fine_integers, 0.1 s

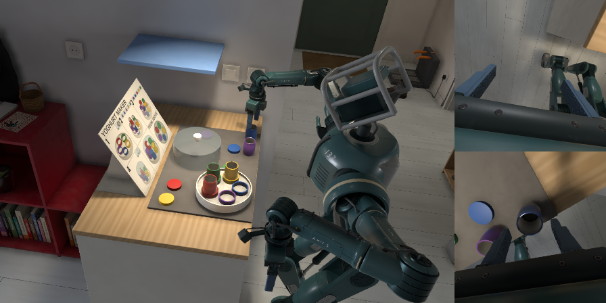R 373 -423 107, 1 0 -100, -35 -94 0, 67. L 273 396 177, 0 0 -100, 0 -100 0, 110. Base. Camera 369 1082 1065, 6 -80 -60, -99 -13 7
37312,-42303,10666,-30906,5506,-225,6749,27327,39561,17679,31416,1,-1,11000,0,0,0

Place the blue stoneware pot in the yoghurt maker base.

37341,-42205,8738,-30896,5506,-143,6749,27334,39559,17680,31413,2,-3,11000,3,-5,0
